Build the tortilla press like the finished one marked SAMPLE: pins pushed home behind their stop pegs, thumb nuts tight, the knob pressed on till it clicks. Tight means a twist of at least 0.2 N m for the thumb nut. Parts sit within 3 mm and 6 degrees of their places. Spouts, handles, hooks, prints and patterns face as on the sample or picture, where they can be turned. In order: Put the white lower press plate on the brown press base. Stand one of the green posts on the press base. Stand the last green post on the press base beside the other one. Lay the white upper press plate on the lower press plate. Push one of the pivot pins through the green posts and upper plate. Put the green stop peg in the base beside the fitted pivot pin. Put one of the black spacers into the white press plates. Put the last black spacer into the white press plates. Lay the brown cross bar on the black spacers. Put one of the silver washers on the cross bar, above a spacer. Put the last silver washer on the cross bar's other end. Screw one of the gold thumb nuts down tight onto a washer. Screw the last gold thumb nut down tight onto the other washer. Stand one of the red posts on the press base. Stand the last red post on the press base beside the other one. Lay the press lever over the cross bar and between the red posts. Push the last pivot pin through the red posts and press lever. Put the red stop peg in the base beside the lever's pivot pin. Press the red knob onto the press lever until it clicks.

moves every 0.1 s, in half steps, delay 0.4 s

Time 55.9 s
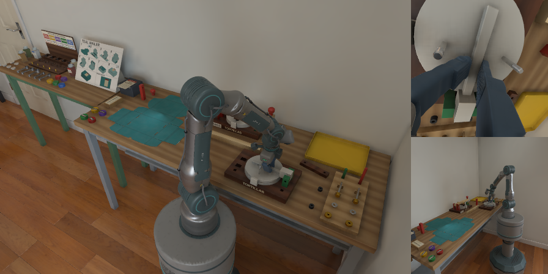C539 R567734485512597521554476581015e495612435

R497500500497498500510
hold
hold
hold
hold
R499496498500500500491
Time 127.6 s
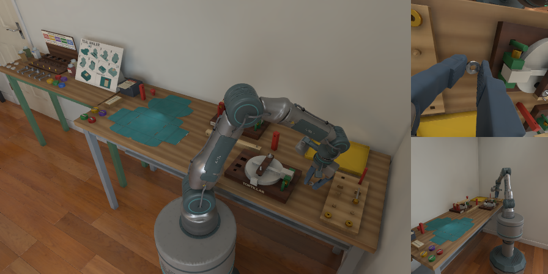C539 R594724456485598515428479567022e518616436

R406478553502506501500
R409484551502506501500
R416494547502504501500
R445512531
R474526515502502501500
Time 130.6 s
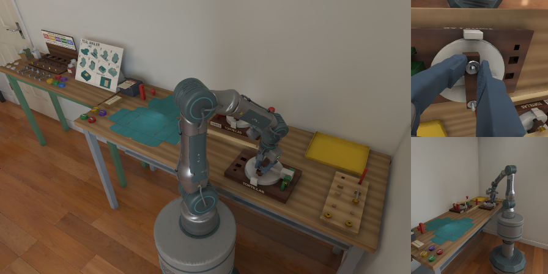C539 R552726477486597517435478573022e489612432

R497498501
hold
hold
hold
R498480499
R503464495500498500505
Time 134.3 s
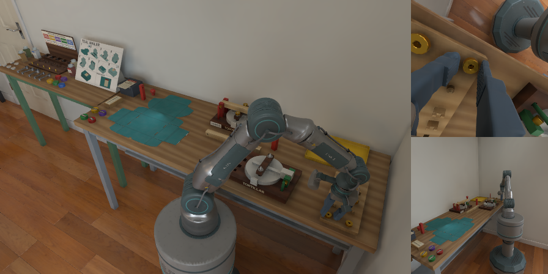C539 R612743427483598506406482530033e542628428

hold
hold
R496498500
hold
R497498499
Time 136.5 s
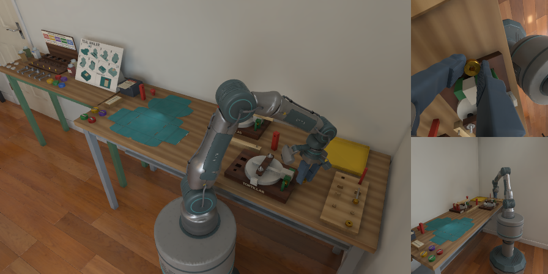C539 R590724457485599494409483462023e518617439

R441490581502446501500
R446496576501450501500
R451502568501456502500
R468512546503470501500
R484520525503484501500
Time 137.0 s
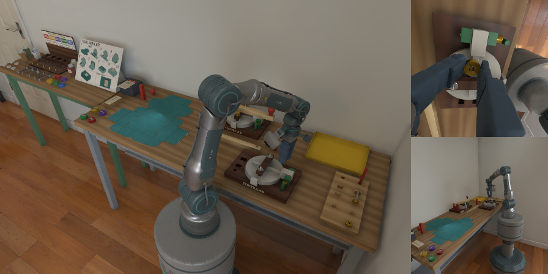C539 R573717480490599486443483420023e505614443

R493516508
R496504502500498500500
hold
hold
hold
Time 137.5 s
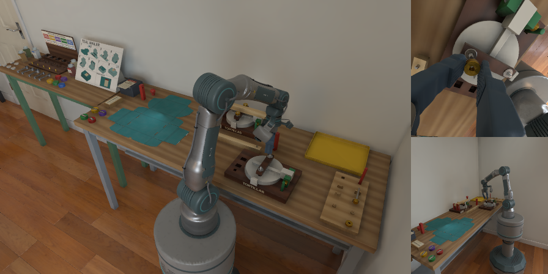C539 R564720493494599484469483406023e504614446

hold
R499498498
R501498497
hold
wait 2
R501500497502508499500
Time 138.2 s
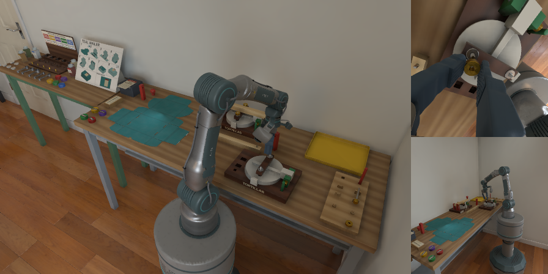C539 R564720493494599484470483406023e504614446

R506504498502516499500
R507504497502518499500
R507504496500516500500
R504502495500510500500
hold
hold
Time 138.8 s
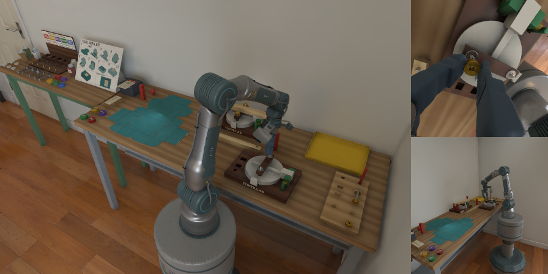C539 R565721493494599485462484409023e506615447

hold
R498500501
R498502501
R497506499500502500500
R497508499
R499510498
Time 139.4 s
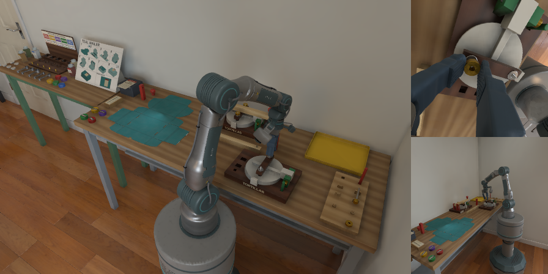C539 R566721493493599486457484411023e506615447

R499510498
hold
hold
R496500500500518500500
R494500501500540500500
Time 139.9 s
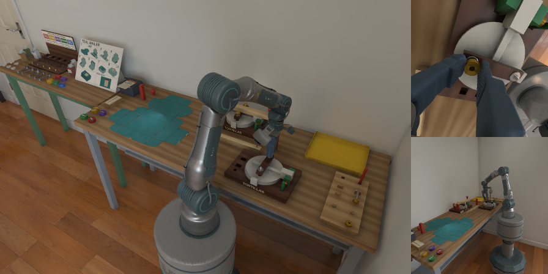C539 R566724493492599486456484412023e507615448

R491500504500564500500
R491500508500582500500
R490500507500588500500
R492500509500590500500
R493500510502590501500
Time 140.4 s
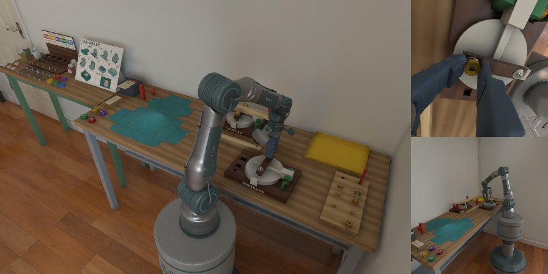C539 R566724493491599487444484419023e508615448

R496500509502590500500
R497500510500592500500
R497500510500592500500
R498500509502590499500
R502500508500590500500
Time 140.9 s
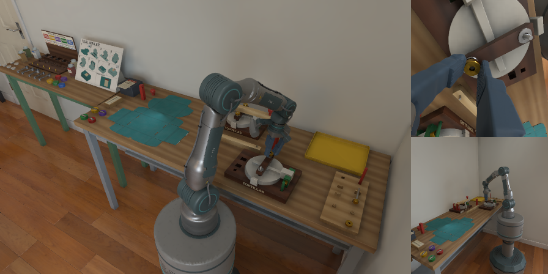C539 R564724496484599497403483484023e508615447

R503500508501590502500
R504500507501590501500
R505500506502590501500
R505500503502590501500
R506500502502590501500
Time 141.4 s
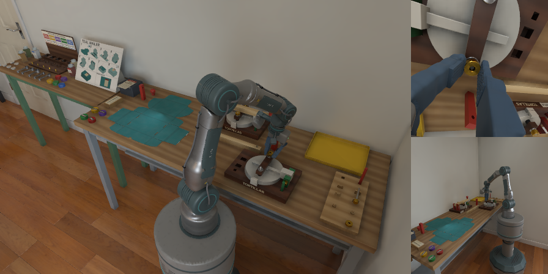C539 R565724498488599511429484569023e505614443

R506498501502590500500
R506498500502590500500
R506498499502590500500
R505498496502590499500
R504498495502590499500
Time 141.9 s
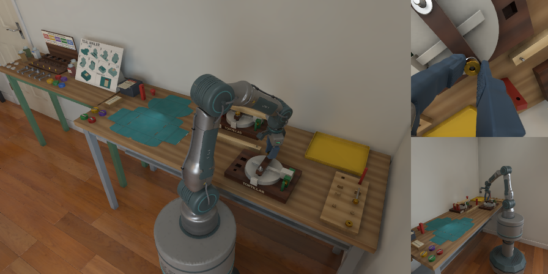C539 R568725499500599516504484599023e501613441

R503498495501590499500
R502498494501590498500
R500498491503590499500
R499498491503590499500
R497498491500590500500
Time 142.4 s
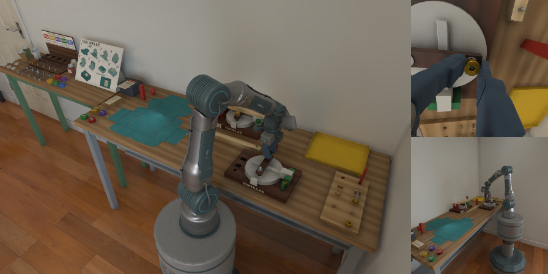C539 R570725498511599510577485562023e498613440

R496498492500588500500
R495498495500572500500
R494498496500552500510
R495498498500528500509
hold
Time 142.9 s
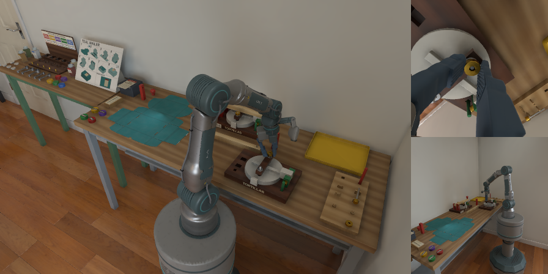C539 R570725496516599499598484492023e499613441

R497498502
R497498502501500502500
R497500499507500510500
R499504498509500518500
R499504498507500515500
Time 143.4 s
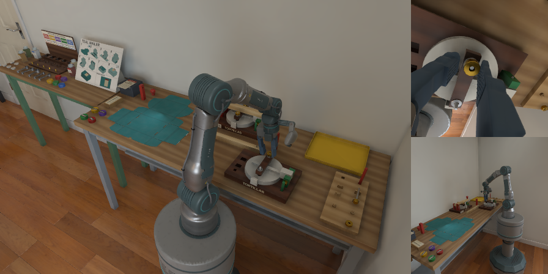C539 R570725494514599493587484454033e501613443

R500498500
hold
hold
R499498503500474500500
R501498506500446500500
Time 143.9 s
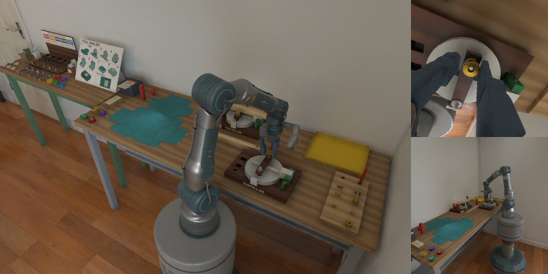C539 R570726494505600498588495453033e503614444

R503498510500418500500
R500498513499398498500
R496498513500388498500
R491498514500384500500
R490498514500384500500
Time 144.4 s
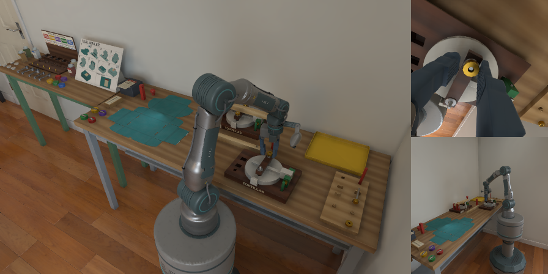C539 R571725495505600499596495471033e503614444

R487498511500384500500
R484498507500384500500
R484498502500384500500
R483498501500386500500
R483498497500386500500
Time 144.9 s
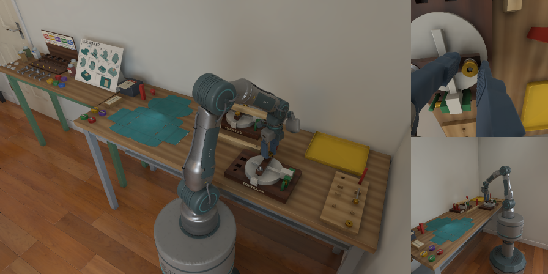C539 R570725499504600504574495567033e504614444

R484498494500384500500
R484498490500384500500
R486498489500386500500
R490498487500386500500
R493498485500384500500
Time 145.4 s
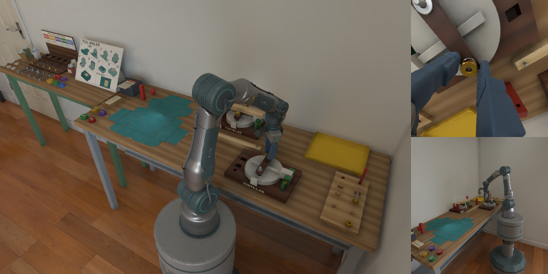C539 R566725500498600505474495597033e503614444

R495496482498384501500
R499496482498384500500
R504498484500384500500
R505498485500386500500
R508498486498386499500
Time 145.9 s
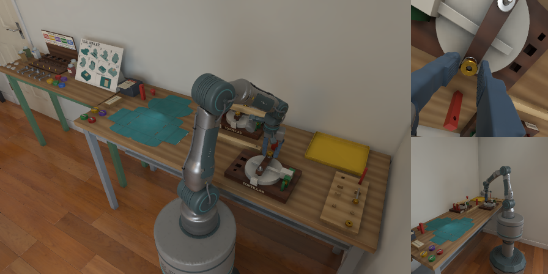C539 R563726497494600501401494511033e503614443

R510498490498384499500
R513498494499388499500
R511498499499410498500
R507498502500436500467
R502498502500464500500
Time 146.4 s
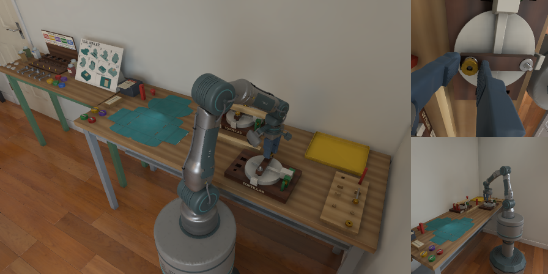C539 R565725493496600496444494417033e503614444

hold
hold
R498498500500504498500
R496498500500524500500
R494498500502548500500
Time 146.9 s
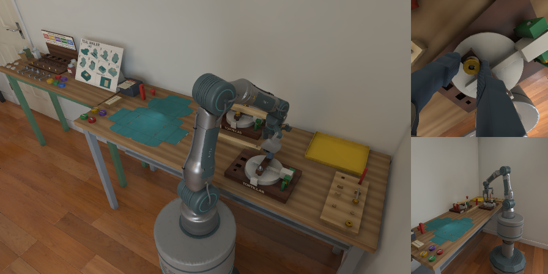C539 R567725493499600495504495400026e503614444

R490498501502576500500
R488498502502598500500
R487498505500608500500
R488498507501610502500
R491498508501610501500
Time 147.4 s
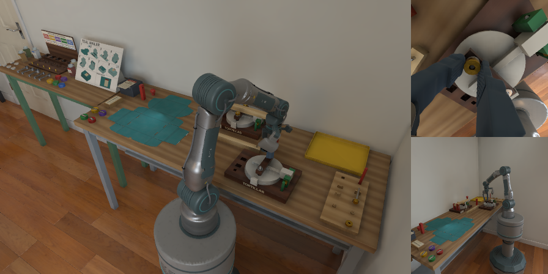C539 R566725493499600495479495402025e503614444

R493498510502608501500
R495498511502608501500
R498498510502610500500
R500498510502610500500
R502498510502610500500
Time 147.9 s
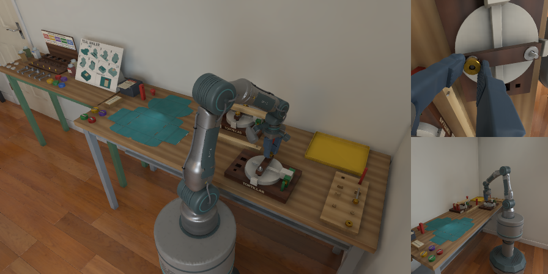C539 R564725495495600498410494457025e503614444

R504498509503610501500
R506498508501608502500
R507498507501608501500
R507498504503610499500
R508498503503610499500
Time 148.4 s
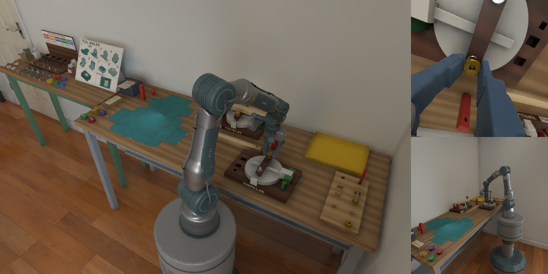C539 R564725498496600503423494564025e503614444

R508498503502610500500
R508498499502610500500
R506498498502610499500
R504498495502610499500
R503498495502610499500
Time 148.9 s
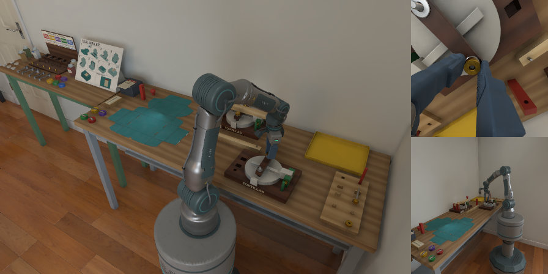C539 R567726499500600505505495600025e503614444

R502498494501610498500
R501498494500608500500
R498498493500608500500
R496498492500606500500
R495498493500588500500
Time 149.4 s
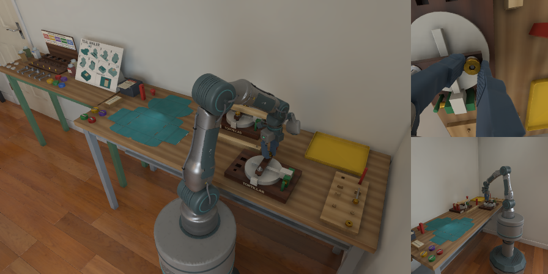C539 R570726497504600503588495546025e503614443

R494498496500562500500
R496498497500534500500
R498498501
R498498501
hold
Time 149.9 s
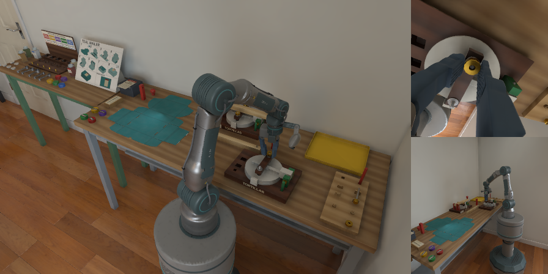C539 R570726494504600497586495449025e503614444

R498498501500498500510
R498498501500498500508
hold
hold
R497498500502496499500
R501498502502474499500
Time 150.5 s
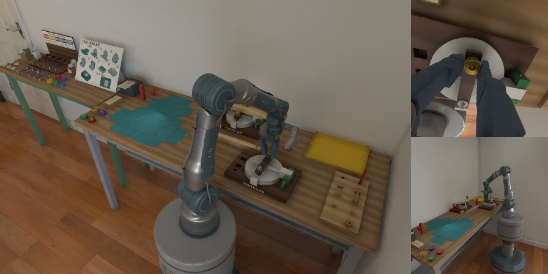C539 R569726494504600497581495441025e503614444

R505498504500448500500
R506496508499418498500
R502496513499394498500
R496498516500384500500
R495498514500384500500
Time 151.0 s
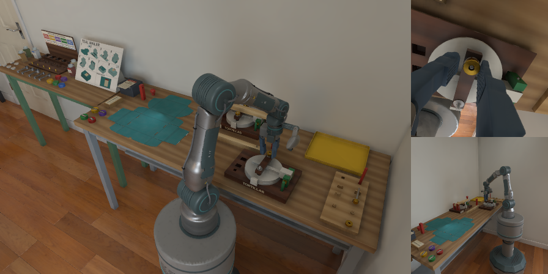C539 R570726494504600498588495452033e503614444

R492498513500384500500
R488498510501382498500
R484498509501382498500
R484498507500384500500
R483498503500384500500
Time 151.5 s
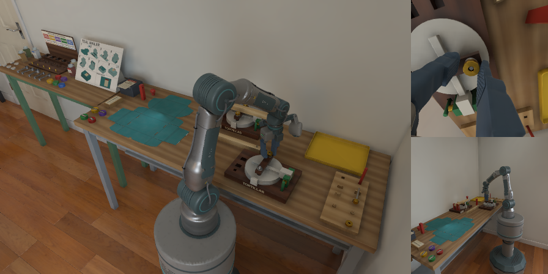C539 R570726499504600503581495558033e504614444

R483498499500382500500
R481498496500382500500
R483498492500382500500
R485498488500384500500
R488498485500384500500
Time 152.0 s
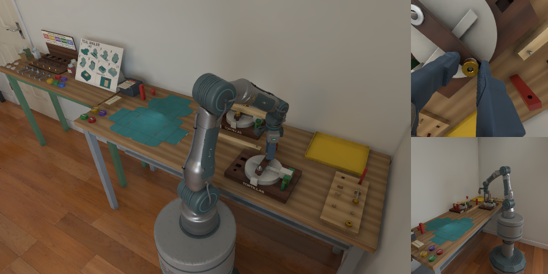C539 R566726500499600506484494599033e503614444

R492498486500382500500
R495498484499382498500
R499498484497384499500
R500496484498384500500
R506498485500382500500
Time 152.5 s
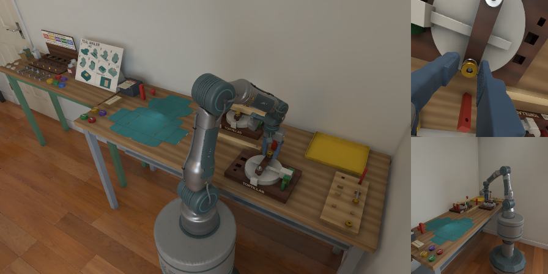C539 R563726497494600502405494530033e503614444

R510498484500382500500
R510498487498384499500
R511498491499384499500
R513498494499382498500
R514498497499386498500
